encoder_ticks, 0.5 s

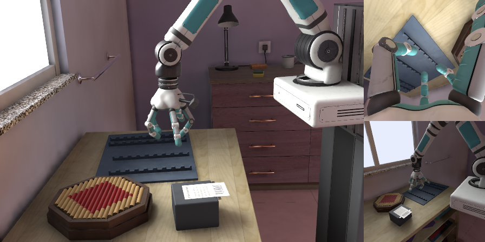R joints -4 25 115 -1 37 14, 546 30 149, 5 -1 -100, 98 -18 5, 60, tips 0 -38 140, 112 -37 129, 22 31 140, -22 31 140, -113 -37 129. Torso joints 713. Base. Camera 649 1249 588, -11 -94 -31, -99 13 -4
2007,2327,3360,2039,2472,2213,60,0,-38,140,112,-37,129,22,31,140,-22,31,140,-113,-37,129,713,0,0,2048

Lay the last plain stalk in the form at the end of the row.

2096,2271,3420,2044,2481,2124,60,0,-38,140,113,-37,129,23,30,140,-22,30,139,-114,-37,128,713,0,0,2048
